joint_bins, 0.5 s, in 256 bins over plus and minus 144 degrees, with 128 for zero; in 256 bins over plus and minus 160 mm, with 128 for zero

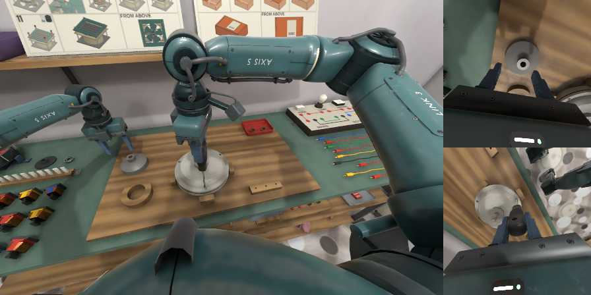R joints 105 21 -87 107 -74 93 18, 370 -22 252, 0 0 -100, -94 35 0, 31. L joints 87 37 -92 66 -91 86 -146, 583 274 120, 1 0 -100, 9 -100 0, 64. Torso joints 387. Base. Camera 109 -18 518, 70 -16 -70, -22 -98 0

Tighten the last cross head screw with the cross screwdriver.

125 128 132 128 126 131 74 50 128 128 128 128 128 128 128 148 126 128 128 128
